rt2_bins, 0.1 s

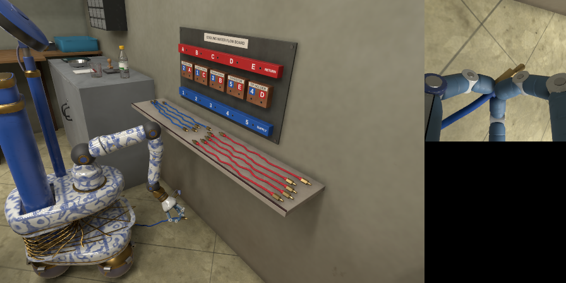R 470 -216 251, 44 -53 -73, -44 -83 34, 6, tips 0 -9 133, 7 4 126, -12 10 133. Base. Camera 2 -1203 1314, 49 74 -46, 85 -53 4

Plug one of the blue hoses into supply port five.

0 126 118 143 127 129 135 255 128 128 128 128 128 128 128 128 128 128 128 128
